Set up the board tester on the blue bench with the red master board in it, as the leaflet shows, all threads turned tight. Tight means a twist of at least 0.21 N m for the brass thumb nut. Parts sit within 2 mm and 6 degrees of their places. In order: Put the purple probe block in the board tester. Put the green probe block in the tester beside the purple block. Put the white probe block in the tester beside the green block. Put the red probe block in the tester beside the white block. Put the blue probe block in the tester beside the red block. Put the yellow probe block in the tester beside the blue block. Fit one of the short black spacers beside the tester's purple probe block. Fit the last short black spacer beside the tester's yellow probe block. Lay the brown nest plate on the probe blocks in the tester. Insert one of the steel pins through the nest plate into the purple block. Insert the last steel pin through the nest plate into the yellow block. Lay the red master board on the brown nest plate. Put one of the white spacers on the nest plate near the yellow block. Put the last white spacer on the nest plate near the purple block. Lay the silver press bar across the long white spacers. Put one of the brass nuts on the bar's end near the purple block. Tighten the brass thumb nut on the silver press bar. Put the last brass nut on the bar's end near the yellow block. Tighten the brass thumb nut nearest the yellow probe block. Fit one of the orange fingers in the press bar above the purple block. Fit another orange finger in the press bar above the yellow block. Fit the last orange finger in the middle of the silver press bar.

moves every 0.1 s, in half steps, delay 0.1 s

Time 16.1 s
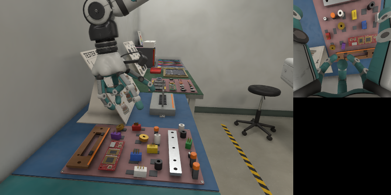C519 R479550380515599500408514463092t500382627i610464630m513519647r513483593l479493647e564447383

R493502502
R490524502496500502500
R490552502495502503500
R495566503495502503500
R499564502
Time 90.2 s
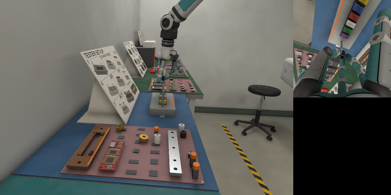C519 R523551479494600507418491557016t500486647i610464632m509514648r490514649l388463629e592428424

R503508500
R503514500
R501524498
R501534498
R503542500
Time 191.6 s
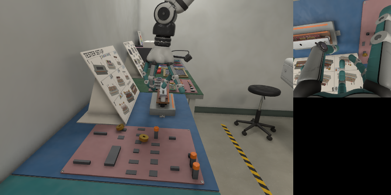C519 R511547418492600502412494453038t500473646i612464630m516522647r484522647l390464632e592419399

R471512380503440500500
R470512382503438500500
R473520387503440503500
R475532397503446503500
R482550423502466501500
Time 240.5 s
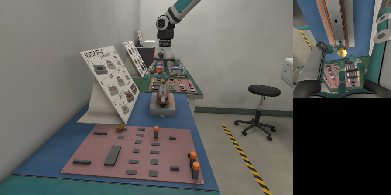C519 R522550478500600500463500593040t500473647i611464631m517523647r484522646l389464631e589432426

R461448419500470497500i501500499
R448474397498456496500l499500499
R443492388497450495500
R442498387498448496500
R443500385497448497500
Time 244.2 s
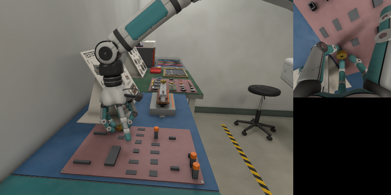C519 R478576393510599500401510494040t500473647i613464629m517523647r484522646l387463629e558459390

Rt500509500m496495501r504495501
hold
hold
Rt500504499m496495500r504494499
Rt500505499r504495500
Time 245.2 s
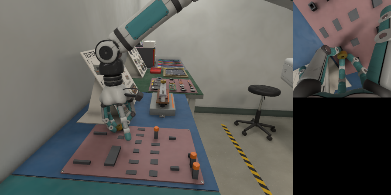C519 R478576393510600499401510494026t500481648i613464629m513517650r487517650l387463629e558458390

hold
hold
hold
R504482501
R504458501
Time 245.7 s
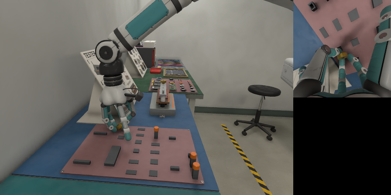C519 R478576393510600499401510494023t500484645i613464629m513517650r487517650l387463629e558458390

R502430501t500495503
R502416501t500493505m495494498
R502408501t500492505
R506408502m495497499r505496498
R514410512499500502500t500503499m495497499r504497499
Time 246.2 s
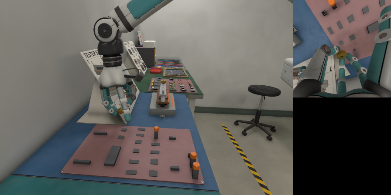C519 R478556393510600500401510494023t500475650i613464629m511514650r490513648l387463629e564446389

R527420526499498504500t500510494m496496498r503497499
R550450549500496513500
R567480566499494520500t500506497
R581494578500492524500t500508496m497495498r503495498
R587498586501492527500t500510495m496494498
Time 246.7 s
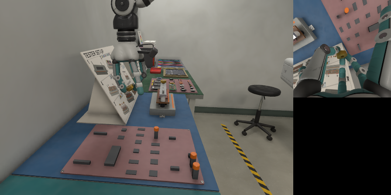C519 R490543405498600499400498490020t500478648i613464629m509514650r491513649l387464629e581427395

R593500588499492528500t500513494r504494498
R595500589501492530500t500514494
R589500584503492527500t500515493
R579502576503494524500
R560508559501496517500
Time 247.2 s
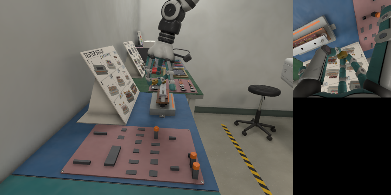C519 R513543428472596499405472483020t500483646i613464629m509517652r491516651l387464629e602414402

R538516538501496508500
R518516518
hold
hold
hold
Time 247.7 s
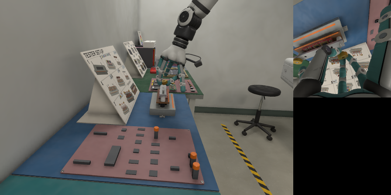C519 R519546435466594498408467481020t500484646i613464629m509517652r491516651l387464629e603413405

hold
R501504498498500509500
R503510500494500516500
R505514504493500520500
R505512504493500520500
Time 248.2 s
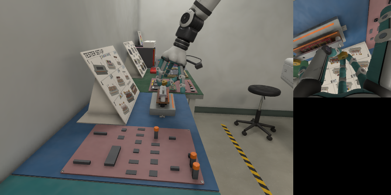C519 R519548435460591496410459482020t500484646i613464629m509517652r491516651l387464629e603414406

R505514504493500520500
R503514503493500520500
R502512504494500519500
R502506504498500511500
R503506503
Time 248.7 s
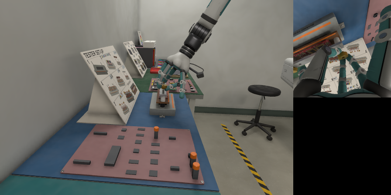C519 R519551436445583491418445485020t500484646i613464629m509517652r491516651l387464629e602415410

R503504500
R502504501
hold
R502500501
R503500500
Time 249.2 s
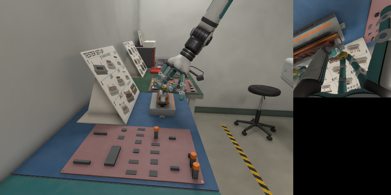C519 R519553436444582491419443485020t500484646i613464629m509517652r491516651l387464629e601416411

R503502500
R503502500
R503504500
R503504500
R502504501
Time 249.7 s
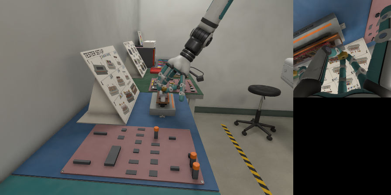C519 R519554436444582491419443485020t500484646i613464629m509517652r491516651l387464629e601417411

R500504500t500496501
R500506500t500492502
Rt500489504r504492497
R503508500t500488505r505494497
Rt500486507m495493497
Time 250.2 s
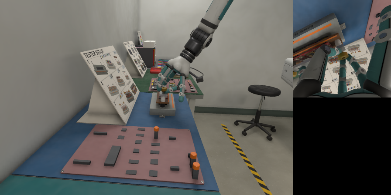C519 R519554436444582491419443485019t500483645i613464629m509516651r492514650l387464629e600417412

R503508500500500500500t500488507
hold
R503510500
R503508500
R503496500
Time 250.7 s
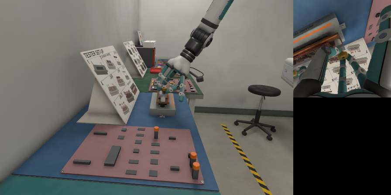C519 R519554436444582491419443485019t500483646i613464629m509516652r492515650l387464629e600417412

R503486500
R503476500t500501499
R503472500t500506495r504496498
R503470500t500510494
R503474500t500511493
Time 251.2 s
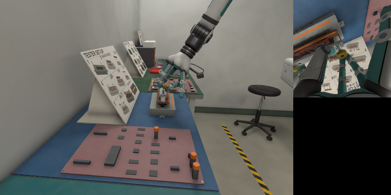C519 R519550436444582491419443485016t500479648i613464629m507512650r494511649l387464629e603415410

Rt500510494
Rt500506497
R502498501t500500502
Rt500494506
R503498500t500489507
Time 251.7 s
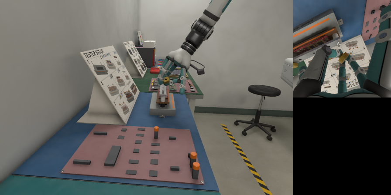C519 R519547436444582491419443484009t500487644i613464629m507511650r494510649l387464629e605413408

Rt500486507
Rt500489504m496498499r503499499
Rt500497500
Rt500506497
Rt500508496
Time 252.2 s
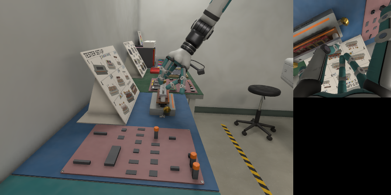C519 R519547436444582491419443484018t500472651i613464629m507510650r494509649l387464629e605413408

Rt500507497
hold
hold
hold
hold
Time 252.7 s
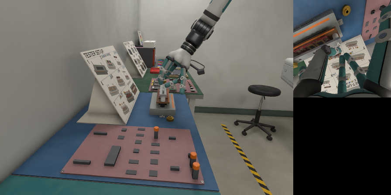C519 R519547436444582491419443484012t500482647i613464629m507510650r494509649l387464629e605413408

R503494484497504497500
R503490469494510495500
R505492467492518491500
R505500473489526485500
R503502479486530483500
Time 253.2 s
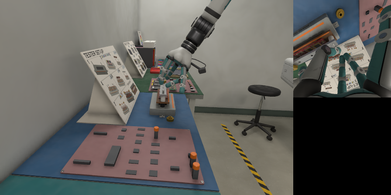C519 R520546430448585493415447496012t500482647i613464629m507510650r494509649l387464629e607412404

R501502480484530481500
R503502479484530481500
R503504479486532483500
R503504479489534482500
R504504477490534484500
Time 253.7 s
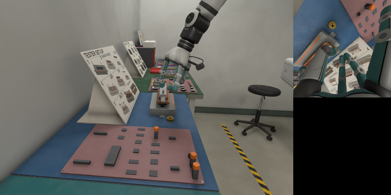C519 R520547425459591494411462524012t500482647i613464629m507510650r494509649l387464629e605412402

R503504479490534484500
R503504479489536482500
R504506477490538481500
R502508476491542479500
R502510473493546478500
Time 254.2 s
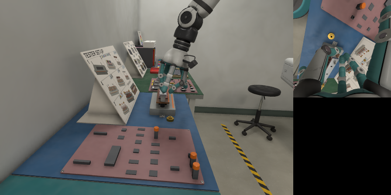C519 R521549418475597497421482558012t500482647i613464629m507510650r494509649l387464629e601413398

R502512473494548479500
R504518471495552478500
R504522471497558476500
R502530473500554476500
R502546473499532486500
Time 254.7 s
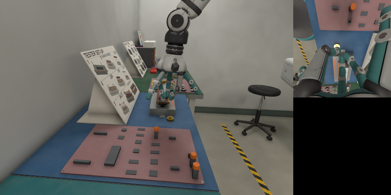C519 R521554411494600500451497587011t500482647i613464629m507510650r494509649l387464629e594417396

R504560474500512497500
R506554484
R505538494500500500500
R503518500
R502506501
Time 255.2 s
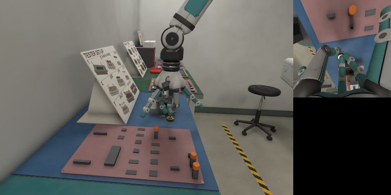C519 R522567406500600500464500593011t500482647i613464629m507510650r494509649l387464629e584424395

hold
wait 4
R503498503
hold
hold
Rt500498499i499500500m499501499r501501499l499500499
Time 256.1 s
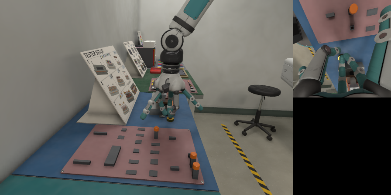C519 R522568406500600500464500593011t500482647i613464629m507510650r494509649l387464629e583425395

Rt500492498m504505501r496505501l498499497
Rt500487502l498499498
Rt500478506m509512505r496505501l500500499
Rt500478504m509512504r496505500l502501501
Rt500477503m509512504r496505500l501500501
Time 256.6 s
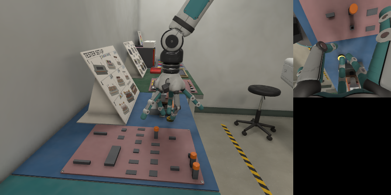C519 R522568406500600500464500593035t500463651i611464630m513519653r490514649l386463628e583425395

Rt500477501m509512503r496505500l501500501
Rt500477499m509512502r496505500
Rt500477497m509512501r496505500
Rt500477495m508510500r496506500
Rt500477494m508510500r495507501
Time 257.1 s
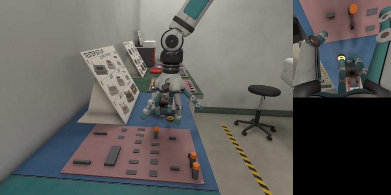C519 R522568406500600500464500593085t500423649i611464630m527538657r484522649l388464629e583425395

Rt500478491m508510499r495508501
Rt500478490m507510499r494508501
Rt500479488m507509499r494508501
Rt500484490m507510498r494508501
Rt500488491m506508498r494508500
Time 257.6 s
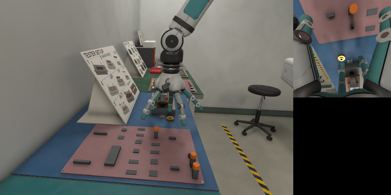C519 R522568406500600500464500593126t500391635i611464630m537551656r476532650l388464629e583425395

Rt500491494m505507498r494508500
Rt500494495m505508497r494508499
Rt500493494m505508497r494508499
Rm506508497r494508499
Rm507509496r494509499
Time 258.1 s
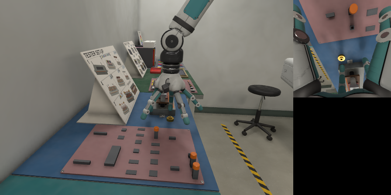C519 R522568406500600500464500593154t500377625i611464630m545563652r468544650l388464629e583425395

Rt500501500m506508496r494509499
Rt500502501m505507496r494508498
Rt500503502m506508495r494508497
Rt500504503m506508495r495506498
Rm506509494
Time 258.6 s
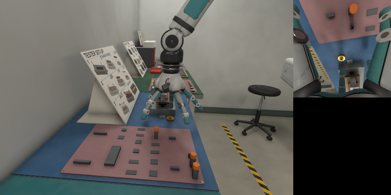C519 R522568406500600500464500593158t500378625i611464630m554575646r459556647l388464629e583425395

Rm506509494
Rm506508494
Rm506508493r500501500
Rm505507494
Rm505507493
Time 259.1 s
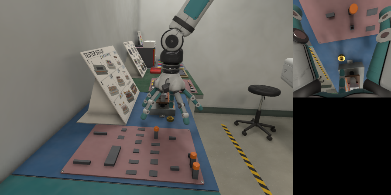C519 R522568406500600500464500593158t500381627i611464630m563587637r457559647l388464629e583425395

Rm505507493
hold
hold
R504508501
R504524501
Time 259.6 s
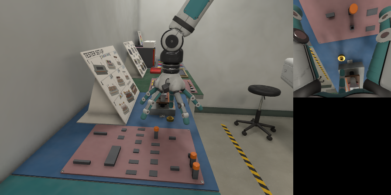C519 R522568406500600500464500593158t500381627i611464630m568595630r457559647l388464629e583425395

R504534501
R504536501
R504530498
R502522494
R499512489
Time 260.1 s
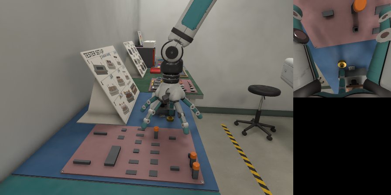C519 R522577405500600500464500593158t500381627i611464630m569595630r457559647l388464629e578430396

R497502482
R495498478
R495498478499500502500r500499500
R497498479
R499498480r501498500
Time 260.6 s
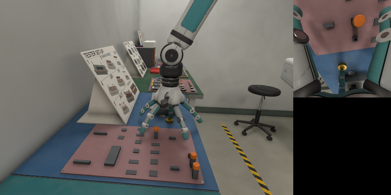C519 R521578400500600500464500593158t500381627i611464630m569595630r456560647l388464629e577430394

R499498486
R500498494
hold
hold
R504498498500490500500r500501500
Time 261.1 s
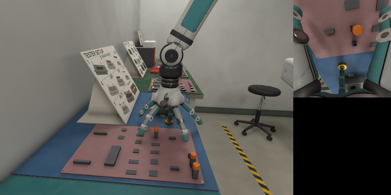C519 R520578398500600500464500593158t500381627i611464630m569595630r457559647l388464629e577430392

R505498491500482500500
R503498484500486500500
R500498482
R500498479r501499500
R501498480
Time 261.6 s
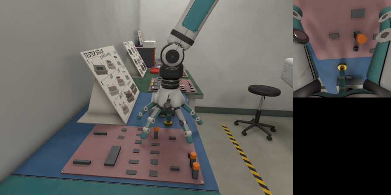C519 R520578394500600500456500590158t500381627i611464630m569595630r456560647l388464629e577430391

R501498480r501498500
R500498482r501498501
hold
hold
Rr500499500
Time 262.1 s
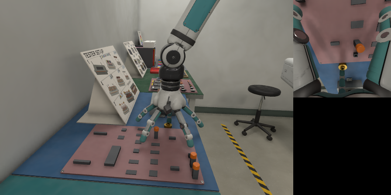C519 R520578390500600500456500590158t500381627i611464630m569595630r457559647l388464629e576430388

hold
Rr500500499
R499498502
R496498502r500501500
R496498499
R500498494
hold
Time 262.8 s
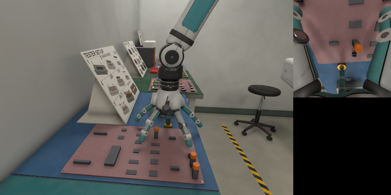C519 R519578390500600500456500590158t500381627i611464630m569595630r457560647l388464629e576431388

Rr501499500
Rr501497500
Rr502496500
Rr502495500
R501498498r503494501
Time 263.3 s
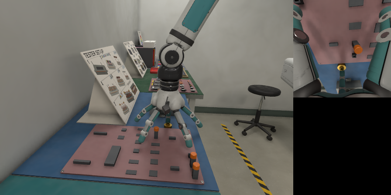C519 R519578389500600500456500590158t500381627i611464630m569595630r456560646l388464629e576431388

R503498497
Rr503493502
hold
Rr504492502
Rr505491502
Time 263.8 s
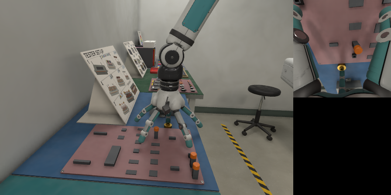C519 R519578389500600500456500590158t500381627i611464630m569595630r456560647l388464629e576431388

Rr505491501
R503494497
R503490497r505492501
R502488494r504493500
R502488494r504494500
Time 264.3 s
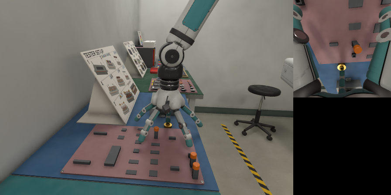C519 R519577389500600500456500590158t500381627i611464630m569595630r456560647l388464629e577430387

R502488494r503494500
R502488494r503493500
R502490494
R502490494r502493501
R502490491r502494502
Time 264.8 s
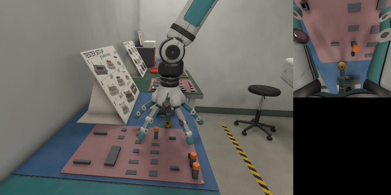C519 R519574388500600500456500590158t500381627i611464630m569595630r457559646l388464629e578428387

R502490491r502495503
R502492491r502496503
R502492491r502497502
R502492491
R502494491r503497499
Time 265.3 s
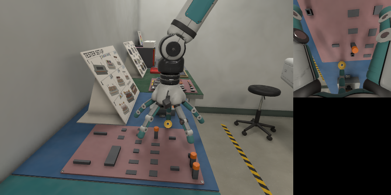C519 R519572385500600501456500590158t500381627i611464630m569595630r457559648l388464629e580427385

R502494491r501500498
R501494490r498503497
R501496490r497503497
R501494490r498502499
R502494489r500500501
